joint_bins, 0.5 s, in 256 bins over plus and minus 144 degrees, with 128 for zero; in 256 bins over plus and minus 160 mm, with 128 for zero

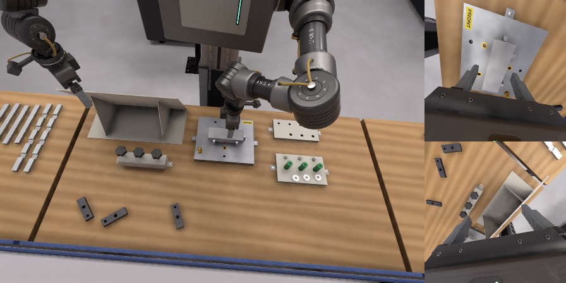R joints 134 49 -133 125 -69 18 -167, 431 -363 331, 0 0 -100, -56 -83 0, 110. L joints 87 8 -119 131 -68 -21 129, 314 111 112, 0 0 -100, 99 15 0, 71. Torso joints 880. Base. Camera 798 109 857, -48 -6 -88, -19 98 3

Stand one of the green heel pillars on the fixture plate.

128 128 128 128 128 128 128 255 128 128 128 128 128 128 129 165 128 118 127 140
